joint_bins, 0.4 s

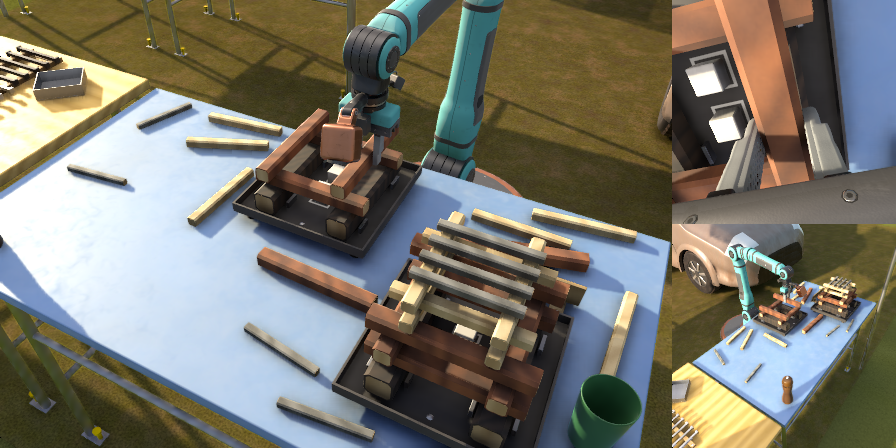R joints 9 -12 109 0 83 -5, 525 -78 151, 0 0 -100, 7 100 0, 32. Base. Camera 1428 260 849, -67 -30 -68, -41 91 -1

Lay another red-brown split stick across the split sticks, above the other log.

128 128 133 128 123 128 0 128 128 128
